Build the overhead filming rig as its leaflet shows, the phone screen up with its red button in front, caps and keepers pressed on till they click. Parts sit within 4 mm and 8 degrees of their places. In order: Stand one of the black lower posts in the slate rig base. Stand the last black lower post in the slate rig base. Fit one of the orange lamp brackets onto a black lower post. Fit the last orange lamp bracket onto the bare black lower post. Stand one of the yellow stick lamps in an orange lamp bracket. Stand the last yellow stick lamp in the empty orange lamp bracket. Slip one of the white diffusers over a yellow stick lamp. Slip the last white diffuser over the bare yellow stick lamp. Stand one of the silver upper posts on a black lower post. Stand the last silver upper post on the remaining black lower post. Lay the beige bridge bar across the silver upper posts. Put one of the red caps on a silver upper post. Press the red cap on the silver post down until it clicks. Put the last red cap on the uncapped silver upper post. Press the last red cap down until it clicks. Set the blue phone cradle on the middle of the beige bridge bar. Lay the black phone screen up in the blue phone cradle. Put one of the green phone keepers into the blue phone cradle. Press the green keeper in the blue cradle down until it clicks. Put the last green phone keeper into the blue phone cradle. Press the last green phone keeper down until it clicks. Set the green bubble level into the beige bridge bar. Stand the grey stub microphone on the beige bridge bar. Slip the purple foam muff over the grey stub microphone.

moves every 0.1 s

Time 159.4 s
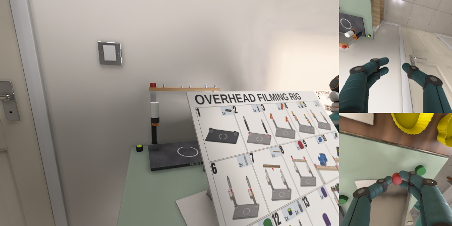C510 R619545331483596477547487413012t500486644i512515646m488515646e612433296 L414429307485590540407500464028t500523645i512478647m488478647e465425245 E454511

R472471547488499505500t500512495m500490496
R469472548493499499500i500490496
R468472548496499495500
R466471547498499494500
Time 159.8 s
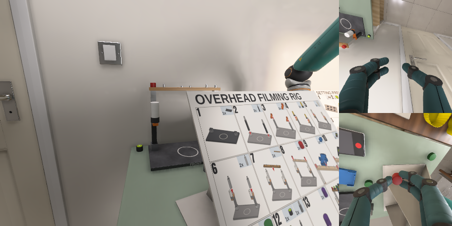C510 R606532351485593467548478415012t500486644i512515646m488515646e607438306 L414429307484590540407500464028t500523645i512478647m488478647e465425245 E454511

R465469545499499494500
R465466541499500495500
R464463537499500496500
R463460532500500498500
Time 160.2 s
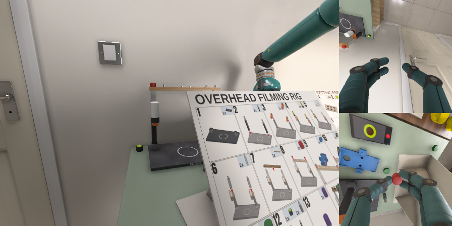C510 R591517368491594466547474416012t500486644i512515646m488515646e602443315 L414429307484590540407500464028t500523645i512478647m488478647e465425244 E454511

R462457527502500500500
R461455523505501503500
R460454520508501504500
R459455517510501505500
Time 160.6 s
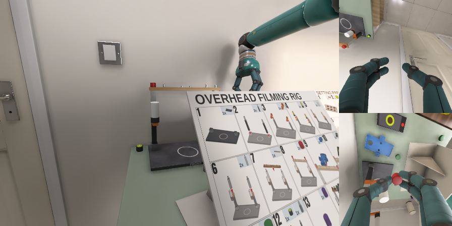C510 R574497377487596474547483414012t500486644i512515646m488515646e597445319 L414429307484590540407500464028t500523645i512478647m488478647e465425244 E454511

R459457515512501505500
R461462512513501503500
R463468511514501500500
R465477510513501496500
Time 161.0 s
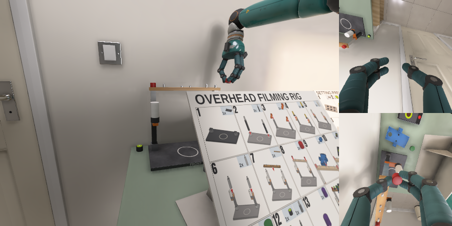C510 R557481383485599493546501411012t500486644i512515646m488515646e595443320 L414429307485590540407500464028t500523645i512478647m488478647e465425244 E454511

R467487508512500492500
R475500505508500490500
R484508503505500491500
R493507501503500495500
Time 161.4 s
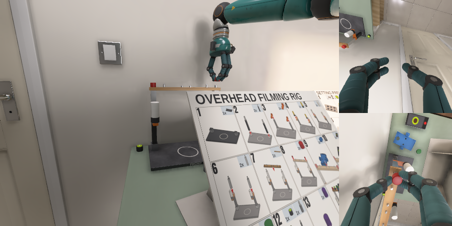C510 R548482385498600504546504411012t500486644i512515646m488515646e591445324 L414430307485590540407500464028t500523645i512478647m488478647e465425244 E454511

R498503500
hold
Ri500491497
R500500500499500500500
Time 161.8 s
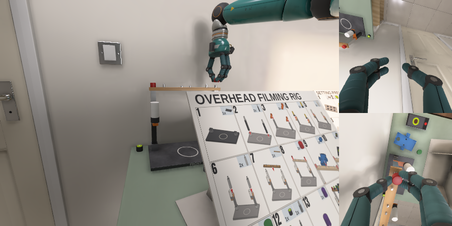C510 R548482385499600505546505411012t500486644i512515646m488515646e591445324 L414429307485590540407500464028t500523645i512478647m488478647e465425244 E454511

R500501502496500501500
R500502503494499502500
R501503504493499503500
R501504503493500503500
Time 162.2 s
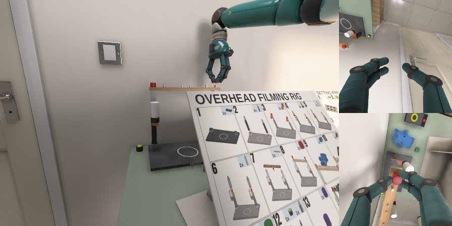C510 R549483386495600496547498412012t500486644i512515646m488515646e588447326 L414429307485590540407500464028t500523645i512478647m488478647e465425244 E454511

R500505502
R500505501499500501500
R500505500
R500506500
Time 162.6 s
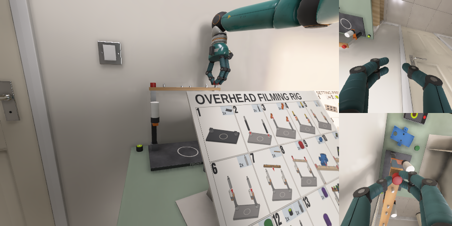C510 R548485386494600493547497412012t500486644i512515646m488515646e587448327 L414429307485590540407500464028t500523645i512478647m488478647e465425244 E454511

R500506500
R500506500
hold
hold
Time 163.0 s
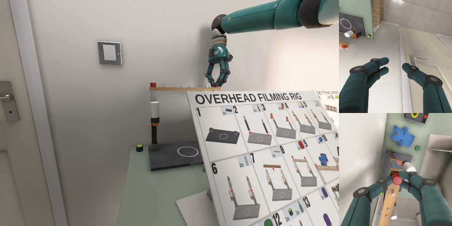C510 R548487386494600493547497412012t500486644i512515646m488515646e587448327 L414429307485590540407500464028t500523645i512478647m488478647e465425244 E454511

hold
Rt500506498i500496499m500495499
Rt500501500i500499500m500499500
R500499500t500498500i500501500m500501500
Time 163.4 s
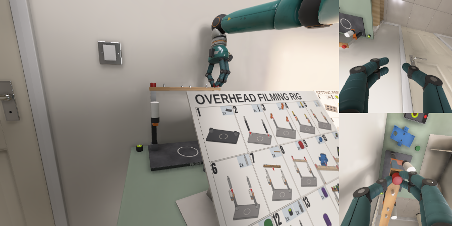C510 R548487386494600493547497412014t500485645i512516647m488516646e587448327 L414429307485590540407500464028t500523645i512478647m488478647e465425244 E454511

Rt500497500i500502500m500503500
Rt500497500i500504500m500504500
Rt500494500i500506500m500506500
Rt500494500m500505500
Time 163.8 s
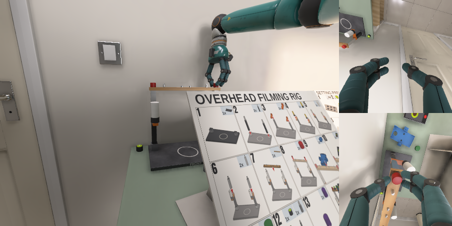C510 R548487386494600493547497412024t500480645i512521647m488520646e587448327 L414429307485590540407500464028t500523645i512478647m488478647e465425244 E454511

hold
Rt500497500m500502500
Rt500498501i500501500
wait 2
R500499500
hold
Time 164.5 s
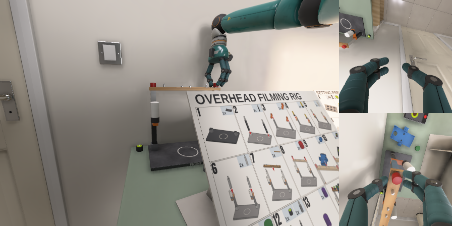C510 R548487386494600493547497412031t500475646i512523647m488523646e587448327 L414429307485590540407500464028t500523645i512478647m488478647e465425244 E454511

R500494500
R500486500
R503484495
R508490486
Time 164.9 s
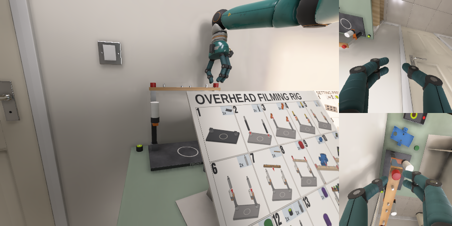C510 R549482385494600493547497412031t500475646i512523647m488523646e587447327 L414429307485590540407500464028t500523645i512478647m488478647e465425244 E454511

R510496482
R507503485
R504506492
R502507497
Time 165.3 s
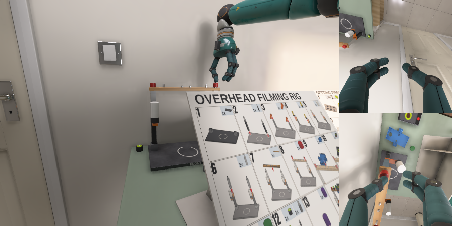C510 R552482379494600494547497412031t500475646i512523647m488523646e593444322 L414429307485590540407500464028t500523645i512478647m488478647e465425245 E454511

R500506500
R500506500
R500508500
R500510501
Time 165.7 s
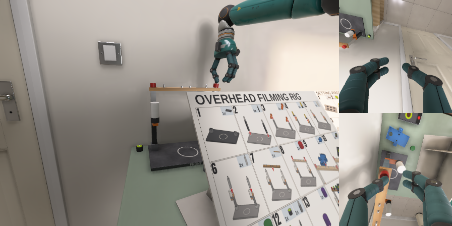C510 R552483379493600495547498412029t500477645i512523647m488523646e594444322 L414430307485590540407500464028t500523645i512478647m488478647e465425245 E454511

R500510501t500497501
hold
Rt500495502
Rt500494502
Rt500494503
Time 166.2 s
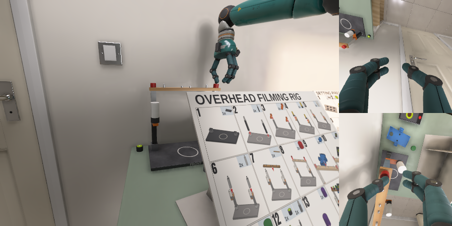C510 R552484380493600495547499412028t500478644i512523647m488523646e594444321 L414430307485590540407500464028t500523645i512478647m488478647e465425245 E454511

R501501500499500499500t500484502i500509500m500509500
R502488500502500500500t500473502i500517500m500517500
R510485499511499503500t500463499i500524500m500524500
R523493495522498506500i500527500m500527500
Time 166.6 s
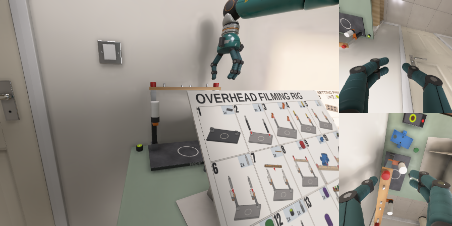C511 R555480379490599507547511413079t500446646i512543647m488542647e598441317 L414429307485590540407500464028t500523645i512478647m488478647e465424244 E454511

R535510492522495506500t500480499i500527500m500528500e542473440
R542527493513490504500t500491500i500519499e530486453
R541543498506484502500t500495500i500510499e519497471
R535553502503480500500t500499500e511503486
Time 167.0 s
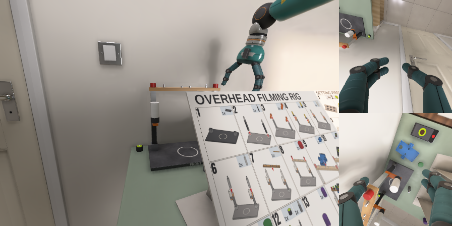C510 R571493378483596523560529426115t500433645i512565647m488565647e611434297 L414429307485590540407500464028t500523645i512478647m488478647e465425244 E454511

R527559503502477498500e505508498
R520561503503476497500e501511507
R513563505502474499500
R510563508500473501500
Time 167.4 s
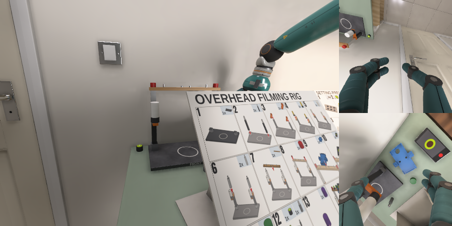C510 R578520380476595518583530453116t500433645i512566647m488566647e612439300 L414429307485590540407500464028t500523645i512478647m488478647e465424245 E454511

R506561510496472502500
R503556511491473503500
R499547512491475497500
R495539512496477486500
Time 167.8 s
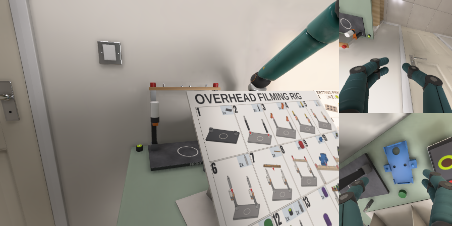C510 R579542385475597498596525485116t500433645i512566647m488566647e599448319 L414429307484590540407500464028t500523645i512478647m488478647e465424244 E454511

R494532507501482479500
R495525503504488479500
R497516502504493485500
R498507501502497493500
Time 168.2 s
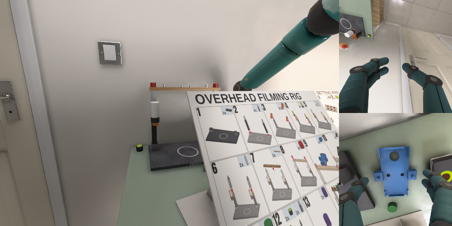C510 R578552387500600500600500502116t500433645i512566647m488566647e592452326 L414429307485590540407500464028t500523645i512478647m488478647e465424244 E454511

hold
hold
hold
R501505500
R501511499
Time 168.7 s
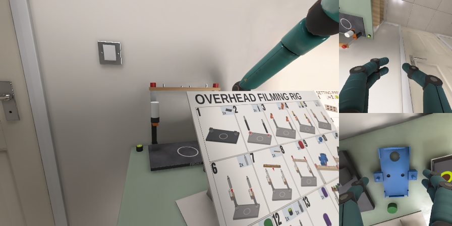C510 R578553387501600500600499502116t500433645i512566647m488566647e591453326 L414429307485590540407500464028t500523645i512478647m488478647e465425244 E454511

R500512499
R500510499500501500500
hold
hold
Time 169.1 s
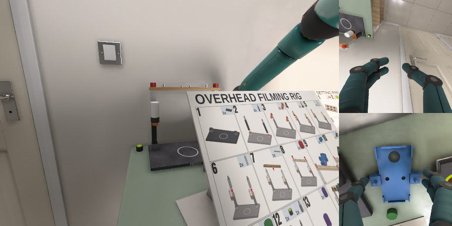C510 R578557386501600500600499501116t500433645i512566647m488566647e590454327 L414429307485590540407500464028t500523645i512478647m488478647e465424244 E454511

R500500500
hold
Rt500507501i500496500m500497500
Rt500508501i500495500m500490500
Rt500506500i500495500
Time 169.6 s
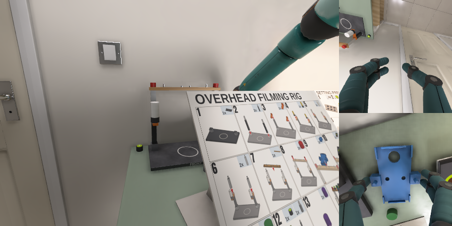C510 R578557386501600500600499501105t500439646i512562647m488560647e590454327 L414429307485590540407500464028t500523645i512478647m488478647e465425244 E454511

Rt500502500i500495500m500496500
Rt500496500i500495500m500501500
Rt500508502i500492501m500492501
Rt500521502i500484502m500482501
Rt500534499i500475500m500473499
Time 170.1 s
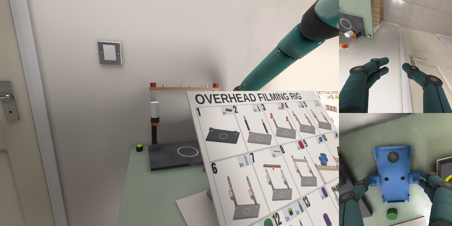C510 R578557386501600500600499501099t500440646i512556647m488556647e590454327 L414429307485590540407500464028t500523645i512478647m488478647e465424244 E454511

R500498500t500532499
R501489499500502500500
R501478498500506500500t500527499i500478500m500477500
R503467496499513500500t500523500i500482500m500481500
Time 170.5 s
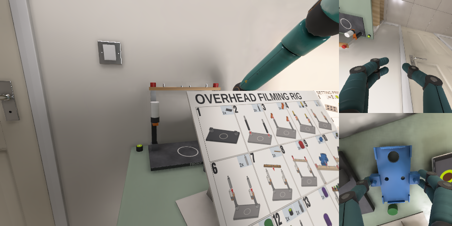C510 R578552386501600500600499497098t500441646i512556647m488556647e592452325 L414429307485590540407500464028t500523645i512478647m488478647e465424244 E454511

R505458492498520500500t500519500i500485500m500484500
R507450490497526500500t500516501i500488501m500486501
R508446488497531500500t500514501i500490500m500489500
R507443486497534500500t500511501i500492500m500491500e523493476
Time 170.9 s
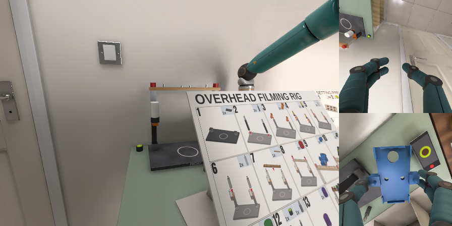C510 R581531381500600496592499461099t500440646i512556647m488556647e601446317 L414429307485590540407500464028t500523645i512478647m488478647e465424244 E454511

R506442485498534500500t500510501i500493500m500492500
R503443483499534501500t500508501i500494501m500493501
R500444480500534501500t500506501i500496501m500494501
R490445479502534500500t500505501m500495501
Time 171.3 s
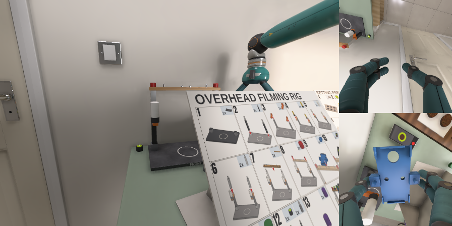C510 R582507374496600496561499421100t500439646i512557647m488556647e610444306 L414429307485590540407500464028t500523645i512478647m488478647e465425244 E454511

R480448479503535500500t500506501i500495501m500494501
R469454482503535500500t500510501i500493501m500492501e503499495
R459459486501535501500t500512502i500491501m500490501
R451465492500535501500t500514502i500490501m500489501
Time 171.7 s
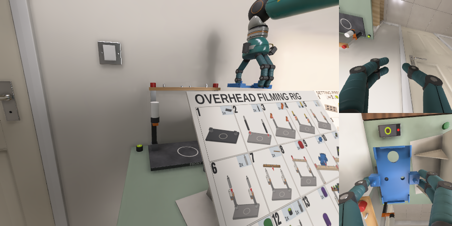C510 R570486366495600502514503401099t500439646i512556647m488556647e612443303 L414429307485590540407500464028t500523645i512478647m488478647e465425245 E454511

R447472497499535502500
R444479503499535503500t500514501m500488501
R443484508499535503500
R443491513498535504500
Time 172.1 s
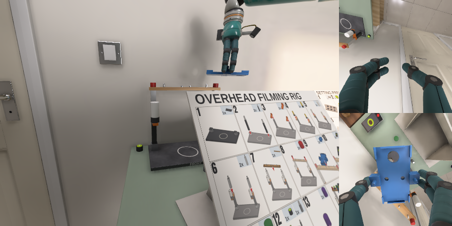C510 R547476366494600503463501407099t500440646i512556647m488556647e601442315 L414429307484590540407500464028t500523645i512478647m488478647e465424244 E454511

R445497517498536504500t500513501
R450502518499536503500
R456505516499535502500e466501521
R465508514499535500500e470498515
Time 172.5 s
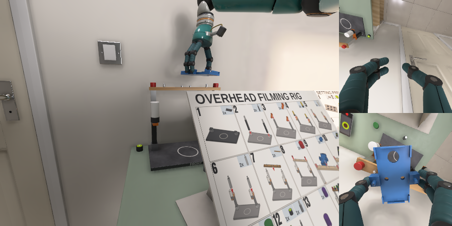C510 R525476373492600504421496439099t500440646i512556647m488556647e585442326 L414429307484590540407500464028t500523645i512478647m488478647e465425244 E454511

R472511512499534499500t500512501m500489500e473500513
R481514508500527498500
R489514505500519498500i500491500
R495508502500510499500t500512501m500490501
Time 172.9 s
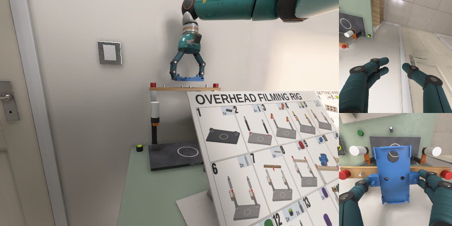C510 R516482377496600505403498476099t500439646i512556647m488556646e576443331 L414430307485590540407500464028t500523645i512478647m488478647e465425244 E454511

R499503500t500511501i500493500m500491501
Rt500510501i500494501m500492501
Rt500508501i500494501m500493501
Ri500495501
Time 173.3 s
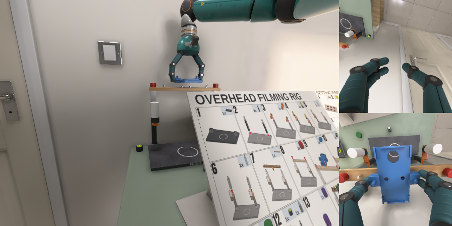C510 R516482377497600505402498478100t500439646i512556647m488556647e576443331 L414430307485590540407500464028t500523645i512478647m488478647e465425244 E454511

R499501500499500500500i500494501
R499503501498500500500t500509501i500493501m500491501
R498504501498500501500t500510501i500492501
R498505500498500501500t500511502m500490501
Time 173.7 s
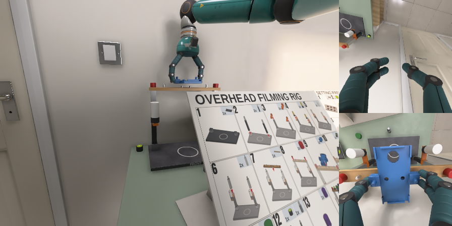C510 R515484377496600503402497478100t500440646i512556647m488556647e575444331 L414430307485590540407500464028t500523645i512478647m488478647e465425244 E454511

R499505500
R500505500
R500504500t500512501i500491501m500490501
R500505500t500513501m500489501
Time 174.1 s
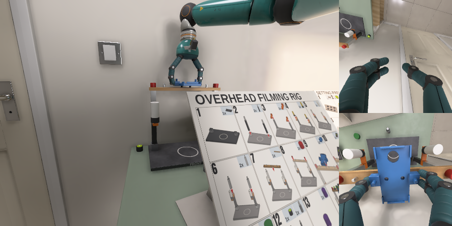C510 R515486377496600502402496478099t500440646i512556647m488556647e575444332 L414430307485590540407500464028t500523645i512478647m488478647e465425244 E454511

R500505500
R500505500
hold
hold
